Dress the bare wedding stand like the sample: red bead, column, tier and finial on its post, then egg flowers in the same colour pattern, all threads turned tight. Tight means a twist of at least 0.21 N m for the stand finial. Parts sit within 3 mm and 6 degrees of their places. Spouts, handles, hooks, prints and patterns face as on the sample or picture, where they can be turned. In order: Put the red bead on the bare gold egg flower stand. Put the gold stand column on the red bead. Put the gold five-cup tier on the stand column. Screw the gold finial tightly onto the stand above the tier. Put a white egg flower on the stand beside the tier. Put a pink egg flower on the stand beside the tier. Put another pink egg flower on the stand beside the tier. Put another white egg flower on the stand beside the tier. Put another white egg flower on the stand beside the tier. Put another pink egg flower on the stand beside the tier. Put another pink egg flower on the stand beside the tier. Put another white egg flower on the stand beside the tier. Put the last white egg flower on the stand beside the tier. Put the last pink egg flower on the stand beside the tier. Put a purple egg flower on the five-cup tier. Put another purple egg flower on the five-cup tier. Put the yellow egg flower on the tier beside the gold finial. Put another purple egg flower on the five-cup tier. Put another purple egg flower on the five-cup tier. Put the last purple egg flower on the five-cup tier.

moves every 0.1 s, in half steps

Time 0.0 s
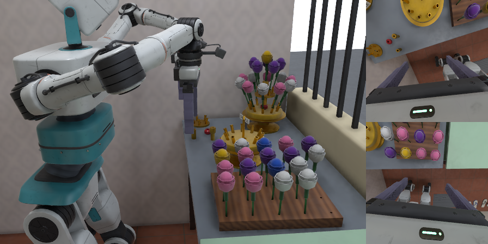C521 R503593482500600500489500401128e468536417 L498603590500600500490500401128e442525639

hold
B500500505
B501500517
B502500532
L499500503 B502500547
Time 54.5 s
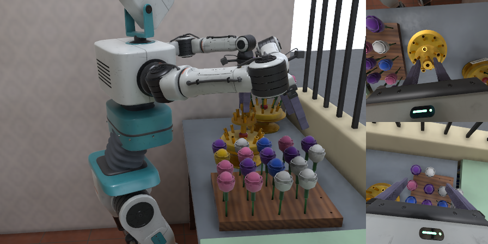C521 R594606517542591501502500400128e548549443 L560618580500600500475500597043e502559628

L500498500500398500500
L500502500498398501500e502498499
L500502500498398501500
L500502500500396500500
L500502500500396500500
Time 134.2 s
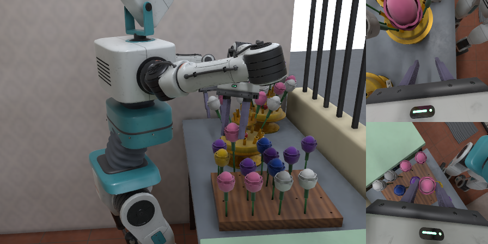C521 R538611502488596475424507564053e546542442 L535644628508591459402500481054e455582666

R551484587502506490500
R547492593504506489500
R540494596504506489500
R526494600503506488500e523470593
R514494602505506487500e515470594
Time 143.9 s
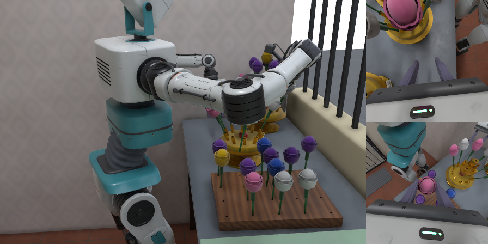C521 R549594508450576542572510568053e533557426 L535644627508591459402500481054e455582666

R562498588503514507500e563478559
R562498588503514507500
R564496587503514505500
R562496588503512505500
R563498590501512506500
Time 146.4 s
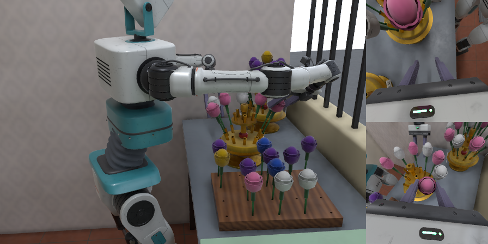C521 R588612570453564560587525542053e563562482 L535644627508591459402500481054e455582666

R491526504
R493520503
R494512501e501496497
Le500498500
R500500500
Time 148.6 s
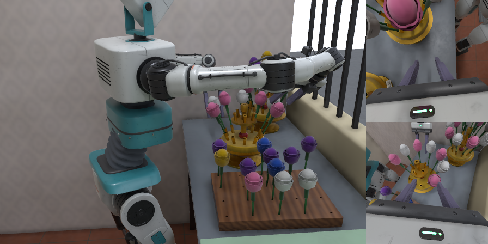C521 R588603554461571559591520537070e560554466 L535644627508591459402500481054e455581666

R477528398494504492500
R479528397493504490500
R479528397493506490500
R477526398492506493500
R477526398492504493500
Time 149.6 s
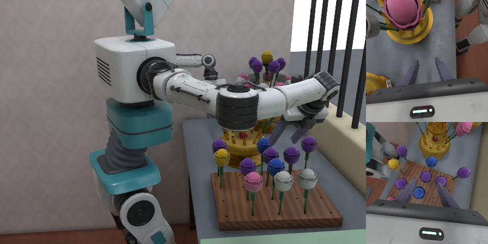C521 R576618497482583553597506524070e527560421 L535644628508591459402500481054e455581666

R477526398494506492500
R481528401492504493500
R483536415492504493500
R487544433495504494500e450512483
R491556462e477510493
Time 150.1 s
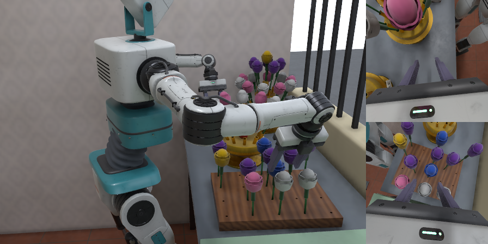C521 R571628474490586550598500520070e509564413 L535644627508591459402500481054e455582666

R499564487e500502500
R500558500e508498503
R501542502
R500522500
hold
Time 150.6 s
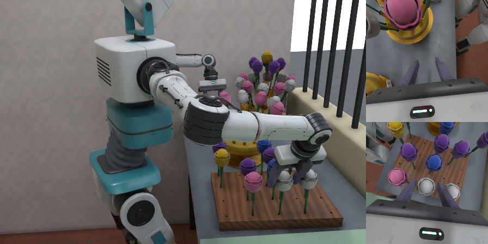C521 R571640473490586549598500520070e510564413 L535644628508591459402500481054e455581666

hold
hold
R501498497
R499498494500500500480
hold
hold
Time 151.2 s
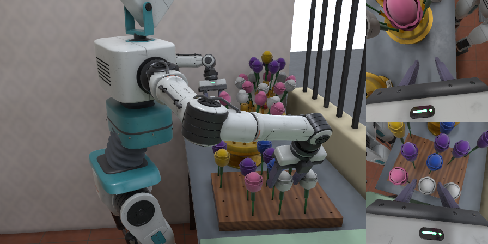C521 R571639473490586549598500520062e509564413 L535644627508591459402500481054e455581666

hold
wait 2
R500500500500500500496
hold
hold
R500484500
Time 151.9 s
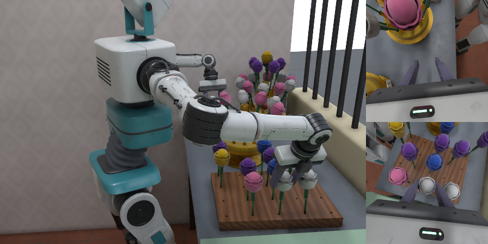C521 R571639473490586549598500520052e509564413 L535644627508591459402500481054e455581666

R500464500
R500440500499496498500
R500422500501492497500
R500408500502486495500
R498398505503482492500e505504502
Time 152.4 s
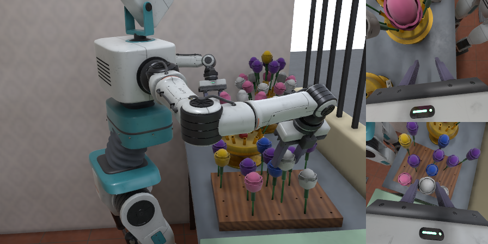C521 R571619472490587549596496527052e508564412 L535644627508591459402500481054e455581666

R493396514505480491500e513506505
R489398525505478491500
R481410544507476490500
R473424565506474489500
R466448579506474489500
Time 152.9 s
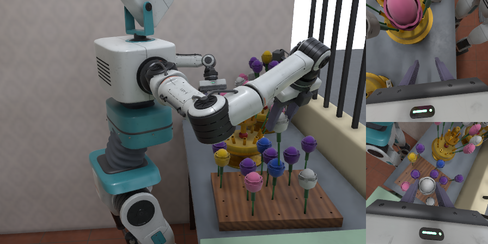C521 R565594484488586550587485548052e513563414 L535644627508591459402500481054e455581666

R460470591507476490500
R458488596505478491500
R457502599505480491500
R457510599506482493500
R457512599506482493500
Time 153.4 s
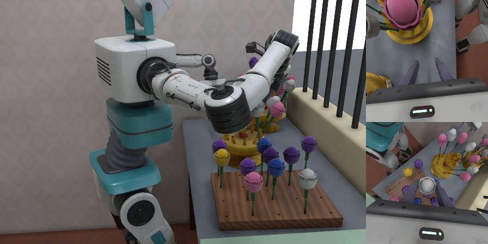C521 R554593511485585550574476563052e522560418 L535644627508591459402500481054e455581666

R459512598506482493500
R459512598505482491500
R459510598505482491500e557478542
R457512599506482493500e560470554
R459512598505482491500
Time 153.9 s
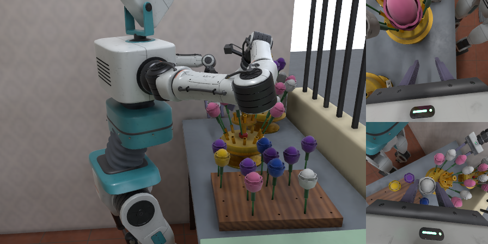C521 R542597538482585550559469575052e538554430 L535644627508591459402500481054e455582666

R460514595505484491500
R464526585506484493500
R472540568506482493500
R488544541504488494500
R503538516503496497500
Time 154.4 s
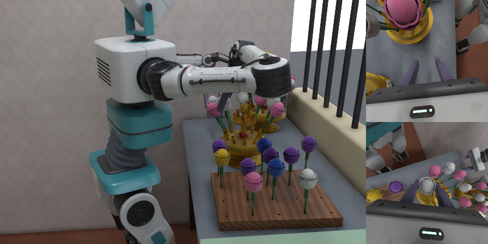C521 R535605556481585550546463581052e551551447 L535644628508591459402500481054e455582666

R505522502
hold
hold
hold
R503508503
R505514506502500499500
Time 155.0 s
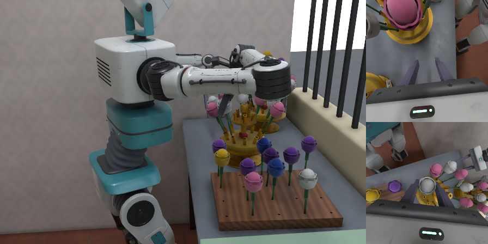C521 R535608556481584550546462581052e552552447 L535644627508591459402500481054e455582666

R506518508
R506520508
R506524508
R508526507
R508524507
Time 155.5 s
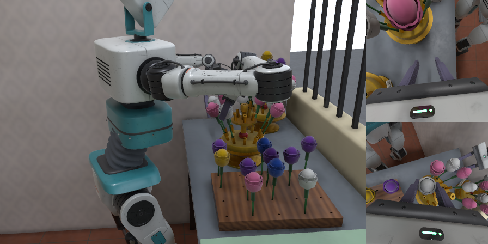C521 R537614558481584551546462580052e553555449 L535644627508591459402500481054e455582666

R507522506499500498500
R503514503
hold
hold
R500502500500500500517
hold
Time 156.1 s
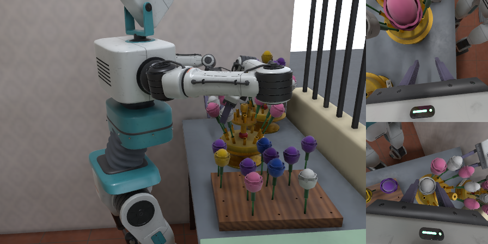C521 R538617559482584551545461580052e553556450 L535644627508591459402500481054e455582666

hold
hold
hold
hold
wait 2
R496484495
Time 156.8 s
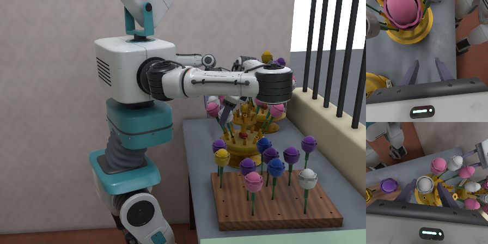C521 R538617559482584551545462580069e554556450 L535644627508591459402500481054e455582666

R493466490
R493452479e485476478
R497450469498500501500
R521474444493498499500
R545500422488496499500
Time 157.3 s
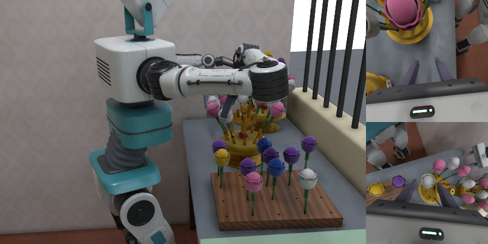C521 R538607551482586549545463581069e549552443 L535644628508591459402500481054e455581666

R558512412487494500500
R560516411486494498500
R560516411486496498500
R560514411484496499500
R560514411484496499500
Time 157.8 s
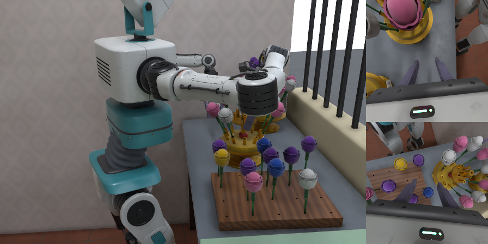C521 R556611524481592535540474588069e540556432 L535644627508591459402500481054e455581666

R560516411486496498500
R560516411485496496500
R560514411485496496500
R560514411486496498500
R560516411484496499500e495494498
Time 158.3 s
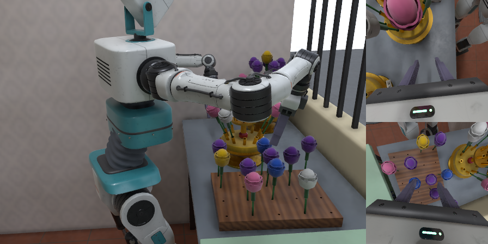C521 R571614501481595524537484592069e536558428 L535644627508591459402500481054e455581666

R560514411483496497500
R561512412485496496500
R560518411485496496500
R556526417485496496500
R537548446486496498500
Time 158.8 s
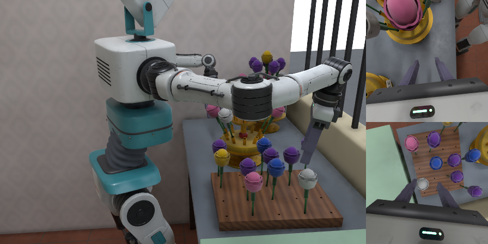C521 R588621475483598509533497594069e536558428 L535644627508591459402500481054e455581666

R518570476490496498500
R506576493495498498500
R502570499
R501556502
R500540500
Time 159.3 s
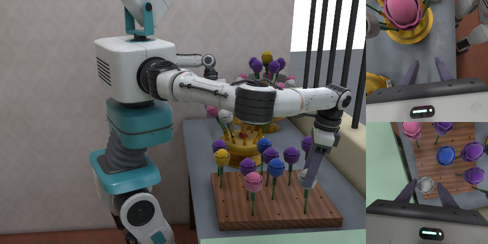C521 R589639473483598506531500595069e538561430 L535644627508591459402500481054e455581666

R500520500
hold
R500500500
R500500500
hold
R499500498
R500500496500500500481
hold
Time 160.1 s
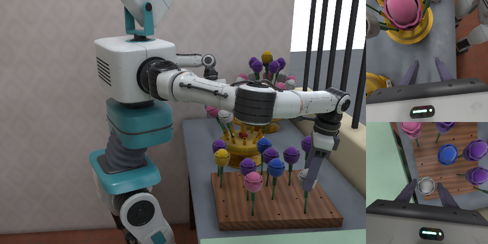C521 R589640473483598506531500595069e538561430 L535644627508591459402500481054e455581666

R499500498
hold
hold
hold
R500500500500500500496
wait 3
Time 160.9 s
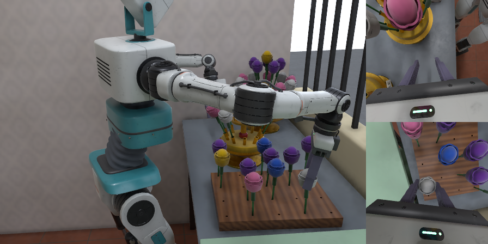C521 R589640473483598506531500595053e538561430 L535644627508591459402500481054e455581666

R500482500
R501464506
R511456524503500501500
R523454545505498502500e529484530
R539458570509494505505e548480553
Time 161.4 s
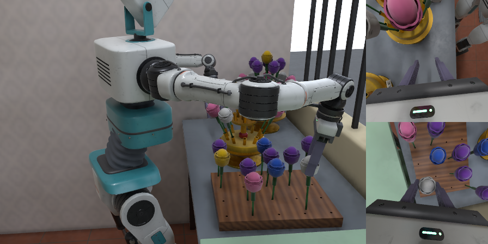C521 R593630480482598508530498595053e541559432 L535644627508591459402500481054e455581666

R546466587511492506500
R545472594511494506500
R541470598513494505500
R531468600513492505500
R519466604513492505500
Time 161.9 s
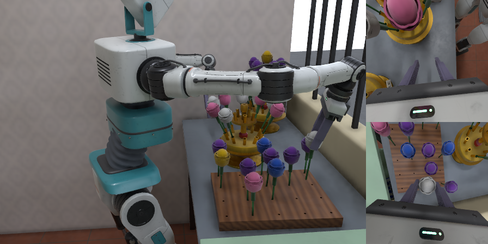C521 R604621507475595518524488596052e555556453 L535644627508591459402500481054e455581666

R502466605514492507500
R485466602514494507500
R465466596514494507500
R446466589514492507500
R432466582514492507500
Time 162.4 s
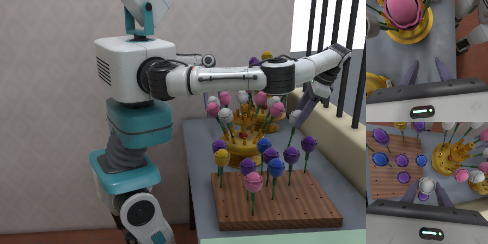C521 R595612533467590528518477596052e560555466 L535644627508591459402500481054e455581666

R425468576512494508500e500492500
R425470572512494508500e501492502
R431476565512494508500e502498504
R450492549509496505500e503504505
R472506530e500502504
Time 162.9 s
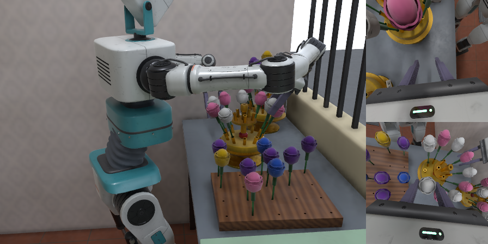C521 R578607550461586534514469594052e560554466 L535644627508591459402500481054e455581666

R487506515503500501500e501502502 Le501498502
hold
hold
R501502497
hold
hold
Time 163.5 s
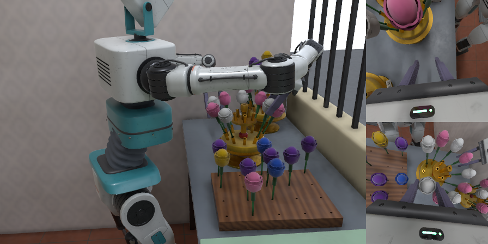C521 R577608551461585535515469594052e560555466 L535644627508591459402500481054e455581666

R500500500503500501500
R499502503507502501500
R497504503511502499500
R496506502511502499500
R499506503
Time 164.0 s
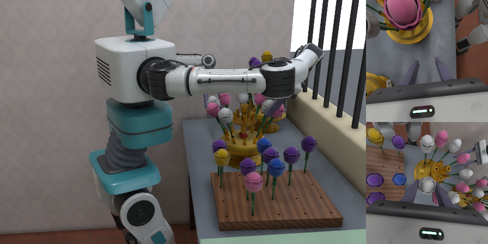C521 R576609552461583541516462591052e559557463 L535644627508591459402500481054e455581666

R499508503
R498508505
R497510503
R497510503
R499510503
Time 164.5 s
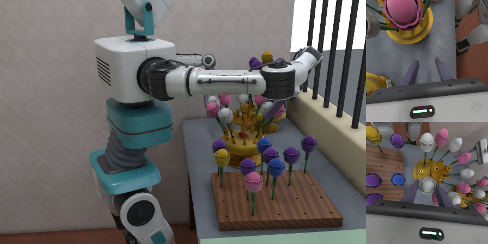C521 R576611553462582541516462591052e559558463 L535644627508591459402500481054e455581666

R499510503
R497510503
R497508503
R496508502
R496510502
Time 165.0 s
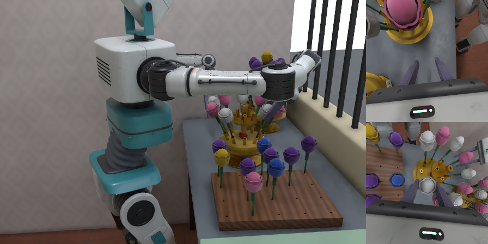C521 R575613554462583541516462591052e559559463 L535644627508591459402500481054e455581666

R499510503
R499510503
R499510503
R497510503
R497510503
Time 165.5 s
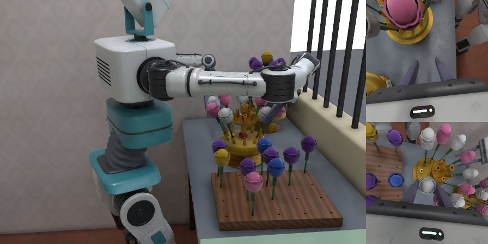C521 R575616555461582542516462591052e560560464 L535644627508591459402500481054e455581666

hold
hold
R500500500
hold
hold
hold
R500500500500500500517
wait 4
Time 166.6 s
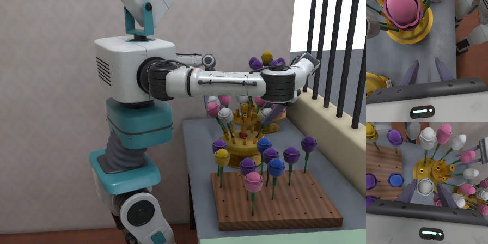C521 R574617555461582541516462591069e560560464 L535644627508591459402500481054e455581666

hold
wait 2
R502486495
R506468489
R510448482
R509440476498504501500
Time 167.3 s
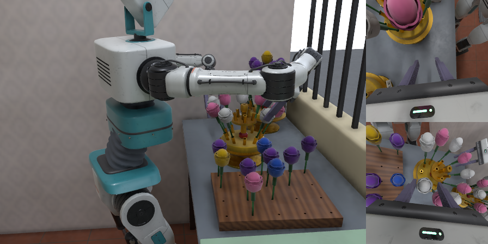C521 R576610553461582541516462591069e559558463 L535644627508591459402500481054e455581666

R497450460494514505500
R481472439491522509500
R471500419489526509500
R466520408489526509500
R465530404490524511500
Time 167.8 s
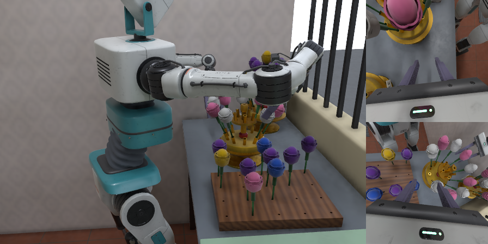C521 R570605534465584542537471588069e551556445 L535644627508591459402500481054e455581666

R465532404489524509500
R466530403489524509500
R465530404489524509500
R465530404489524509500
R465530404489522509500
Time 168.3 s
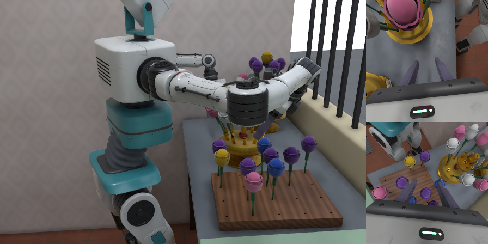C521 R561614508468585543559483579069e531560424 L535644627508591459402500481054e455581666

R465530404489522509500
R465530404489524509500
R464532402489524509500
R465532406489522509500e419510471
R472538420491520509500e434510482
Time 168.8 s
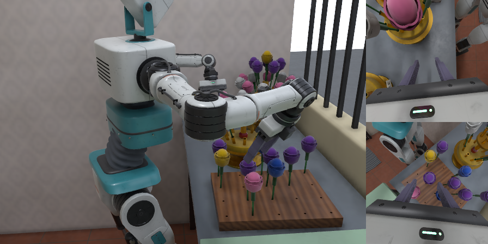C521 R551622481470586542577495564069e508562412 L535644627508591459402500481054e455581666

R479546439492516506500e453504489
R489556466e478498495
R497564488e503498501
R502556499e512498503
R501542502e510498502
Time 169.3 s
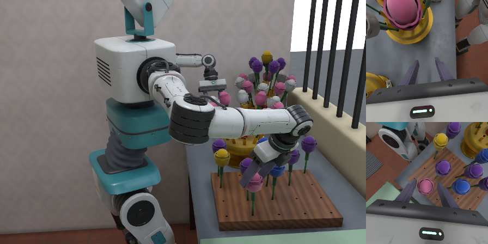C521 R548637473471586541581500559069e503563411 L535644627508591459402500481054e455581666

R500522500
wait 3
R500500500
hold
R499500498
R498498496500500500481
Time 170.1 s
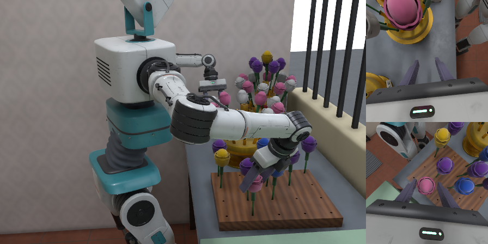C521 R548640472471587541581500559069e503562411 L535644627508591459402500481054e455581666

hold
hold
hold
hold
hold
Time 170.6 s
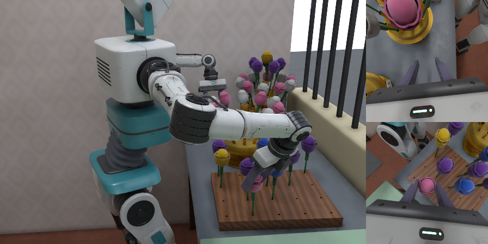C521 R548640472471587541581500559053e503562411 L535644627508591459402500481054e455581666

R500500500500500500496
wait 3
R500484500
R500464500
R497444499
R496428502503498501500
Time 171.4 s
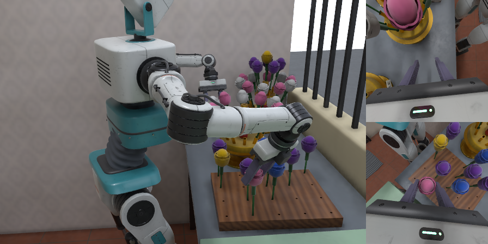C521 R547632472471587541581499558053e501562411 L535644627508591459402500481054e455581666

R499412503507496501500e490508498
R500400504509496500500e497508499
R501396513511494499500e510506502
R502400523511494499500
R505408544512492501500
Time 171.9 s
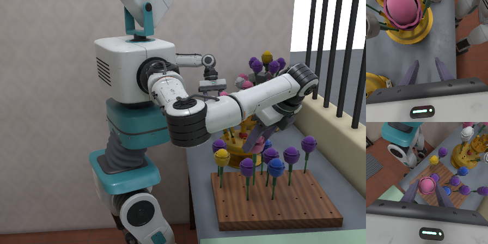C521 R547608474471584545579494561053e502564411 L535644627508591459402500481054e455581666

R506422566513492500500
R508444584513492500500
R509466595513494499500
R511486601513494499500
R512500602513494499500
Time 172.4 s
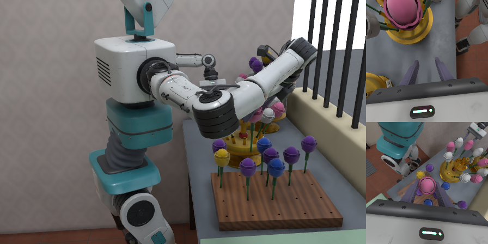C521 R550592498467579552574486566053e517561416 L535644627508591459402500481054e455581666

R511510605511496499500
R511514605510496498500
R512516602510496498500
R512516602510496498500e558490546
R512516602510496498500e558488550
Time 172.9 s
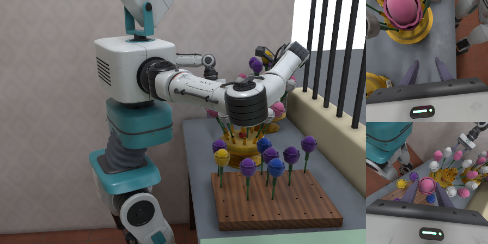C521 R553596526465574557570480569053e535559427 L535644627508591459402500481054e455581666

R513518600510498498500
R512532585510498498500
R510544566510496498500
R507544539
R503538516
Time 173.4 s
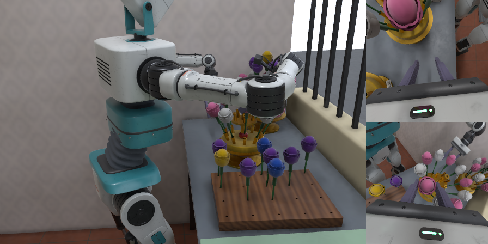C521 R555604547463570562567474570053e546560438 L535644627508591459402500481054e455581666

R502522504502500499500
hold
hold
hold
R500506504499500498500
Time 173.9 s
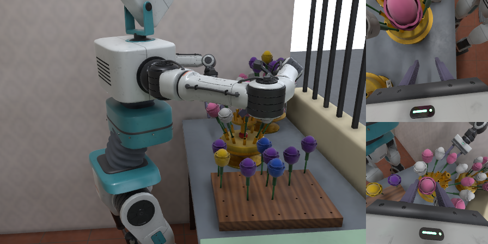C521 R555607548463569562567473569053e546561438 L535644627508591459402500481054e455581666

R500514509497502497500
R498518510
R500520509
R500524509
R502526510
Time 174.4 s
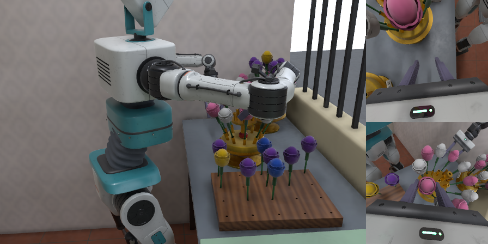C521 R555612550465571561567473569053e548562440 L535644627508591459402500481054e455581666

R502526510
R502522508
R500512504
hold
hold
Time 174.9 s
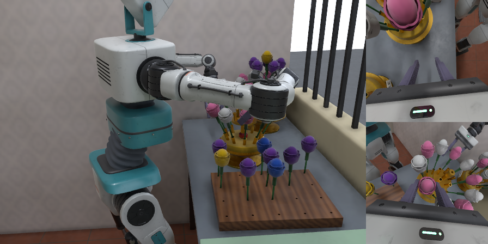C521 R555616552465571561567473569053e549564442 L535644627508591459402500481054e455581666

R500500500500500500517
hold
hold
hold
hold
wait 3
